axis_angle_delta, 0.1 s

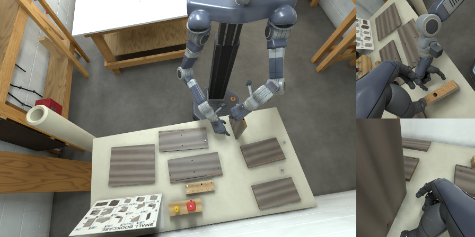R 482 -17 835, -13 55 -82, 97 23 0, 51, tips 15 2 124, 15 92 126, 7 44 74, -10 40 66, -22 40 59. L 472 17 1039, -6 25 -97, -22 94 25, 28, tips 17 -26 124, 23 -69 125, 6 -69 125, -10 -40 66, -22 -39 60. Base. Camera 921 -238 2031, -39 -8 -91, -3 100 -8

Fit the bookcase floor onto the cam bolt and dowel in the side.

right position: 0.0 0.0 0.0; gripper: 5.1; thumb: 0.0 0.0 0.0; index: 0.0 0.1 0.0; middle: 0.0 0.0 0.0; ring: 0.0 0.0 0.0; little: 0.0 0.0 0.0
left position: 0.4 0.5 0.6; rotation: -0.97 -0.24 0.04 6.0; gripper: 2.9; thumb: -0.1 0.1 0.0; index: 0.0 0.0 0.0; middle: 0.0 0.1 0.0; ring: 0.1 0.0 0.0; little: 0.1 0.0 -0.1
base: 0.0 0.0 0.0
